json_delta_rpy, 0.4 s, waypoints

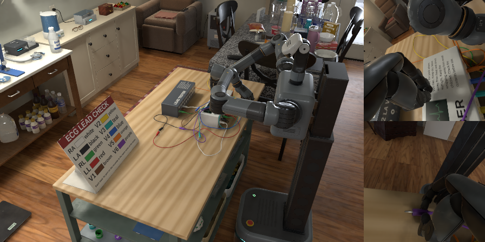R 292 -399 15, -7 -32 -94, -87 49 -10, 0, tips 15 34 107, 25 54 109, 6 45 64, -14 43 57. L 472 -264 126, -1 0 -100, -28 96 1, 0, tips 16 -41 122, 24 -52 125, 6 -51 125, -13 -51 121. Base. Camera 177 1485 1129, 24 -79 -57, -96 -28 0

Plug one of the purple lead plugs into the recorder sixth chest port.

{"right": {"position": {"x": 0.8, "y": -0.1, "z": -4.7}, "rotation": {"roll": 0.1, "pitch": -0.4, "yaw": 0.4}, "thumb": {"thumb_x": 3.0, "thumb_y": 7.0, "thumb_z": -2.0}, "index": {"index_x": -1.0, "index_y": -8.0, "index_z": -5.0}, "middle": {"middle_x": 0.0, "middle_y": 0.0, "middle_z": -1.0}, "ring": {"ring_x": 0.0, "ring_y": 0.0, "ring_z": -1.0}}, "left": {"position": {"x": 0.0, "y": -0.2, "z": -0.3}, "thumb": {"thumb_x": 0.8, "thumb_y": -2.1, "thumb_z": -0.8}, "index": {"index_x": 0.0, "index_y": 1.5, "index_z": -0.5}, "middle": {"middle_x": 0.0, "middle_y": 1.6, "middle_z": -0.8}, "ring": {"ring_x": 0.3, "ring_y": 0.2, "ring_z": 0.1}}}
